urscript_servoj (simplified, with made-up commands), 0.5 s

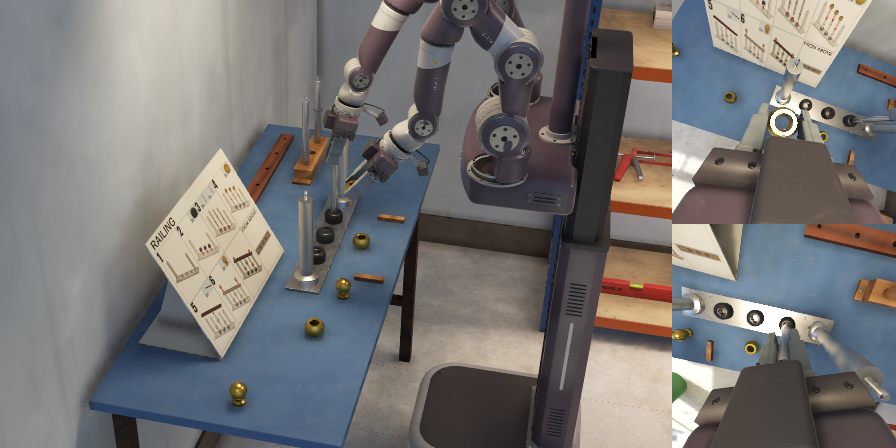R joints -22 29 28 96 1 11 -1, 474 -20 192, 26 11 -96, 38 -93 0, 18. L joints 10 -5 37 142 0 -34 0, 365 242 270, 64 11 -76, 17 -99 0, 43. Torso joints 789. Base. Camera -27 2129 1415, 19 -82 -54, -97 -23 1
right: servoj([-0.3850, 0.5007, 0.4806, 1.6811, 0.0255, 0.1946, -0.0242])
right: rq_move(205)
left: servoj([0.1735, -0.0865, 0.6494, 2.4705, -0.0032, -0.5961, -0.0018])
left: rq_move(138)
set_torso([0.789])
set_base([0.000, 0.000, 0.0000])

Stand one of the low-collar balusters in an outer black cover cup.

right: servoj([-0.3835, 0.5143, 0.4883, 1.6754, 0.0276, 0.1792, -0.0281])
right: rq_move(255)
left: servoj([0.1734, -0.0876, 0.6490, 2.4715, -0.0031, -0.5961, -0.0018])
left: rq_move(166)
set_base([0.000, 0.000, 0.0001])
